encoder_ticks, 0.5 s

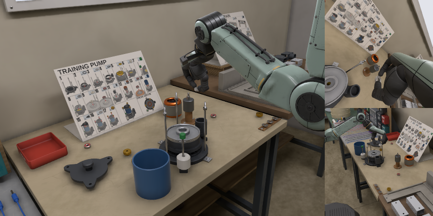R joints 1 -6 121 -17 -78 1, 523 -62 196, -1 -26 -97, 99 -14 3, 9, tips 22 35 129, 24 74 131, 8 54 76, -14 52 67. Torso joints 820. Base. Camera -148 509 516, 78 -48 -40, -55 -83 -6
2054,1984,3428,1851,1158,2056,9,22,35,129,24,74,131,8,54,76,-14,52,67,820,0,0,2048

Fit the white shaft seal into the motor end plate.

1832,1985,3471,1686,1001,2288,0,23,41,126,25,67,128,8,54,76,-14,51,68,820,0,0,2048
